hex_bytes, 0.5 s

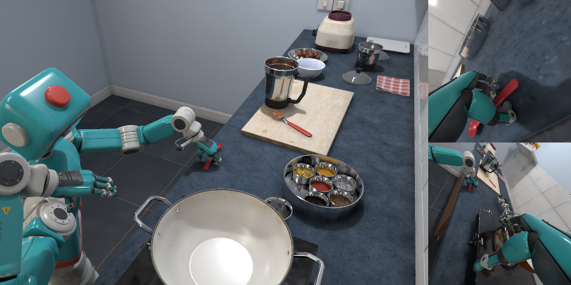R -223 432 408, 10 98 17, 85 -17 51, 63, tips 10 -8 81, 14 69 82, 3 70 83, -8 70 80, -19 69 68. L -15 656 762, 3 100 -1, -94 3 33, 15, tips 11 -14 72, 11 -48 73, 4 -29 49, -7 -26 44, -14 -26 40. Camera 655, 0 60 80, 100 0 0

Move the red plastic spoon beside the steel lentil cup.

800800800800800800000800800800800800800800800800800800800800800800800800800800800800E7C8007CD800805860802800800800800800800800800800
